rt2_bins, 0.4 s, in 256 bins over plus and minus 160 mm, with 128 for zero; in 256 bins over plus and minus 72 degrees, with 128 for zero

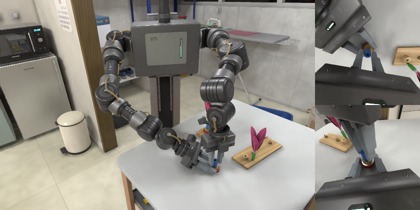R 657 128 795, 36 83 -42, 92 -40 0, 37. L 661 131 828, 0 0 -100, -26 97 0, 25. Base. Camera 1233 -89 1396, -88 2 -48, 5 100 -4

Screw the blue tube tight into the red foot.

0 128 128 128 128 128 128 182 128 128 128 128 128 161 198 128 128 128
